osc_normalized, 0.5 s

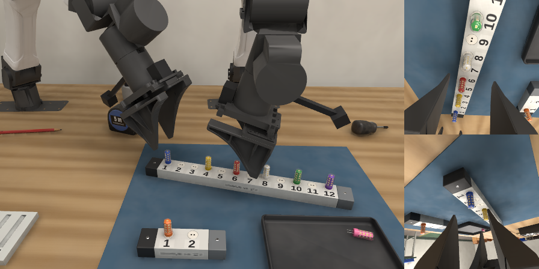R 369 103 872, 30 50 -81, -86 51 0, 44. L 432 271 862, -6 -25 -97, 96 -27 1, 60. Camera 848 171 1154, -87 1 -50, 2 100 0

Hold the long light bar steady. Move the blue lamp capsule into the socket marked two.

[0.027, 0.034, -0.098, 0.001, -0.001, 0.000, -0.16, -0.030, 0.002, -0.145, 0.001, 0.015, -0.001, -0.59]
